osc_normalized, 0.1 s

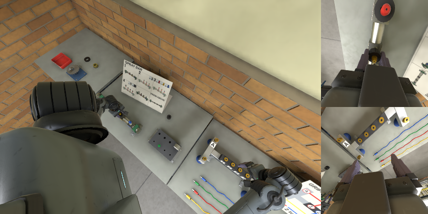R 562 -151 311, 0 0 -100, 0 -100 0, 94. L 41 497 108, 0 0 -100, 89 46 0, 33. Base. Camera 183 55 1046, 15 37 -91, 92 -38 0

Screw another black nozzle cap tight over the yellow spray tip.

[0.000, 0.000, 0.000, 0.000, 0.000, 0.000, -1.00, 0.000, 0.000, 0.000, -0.002, 0.002, -0.182, 0.50, 0.000, 0.000, 0.000]
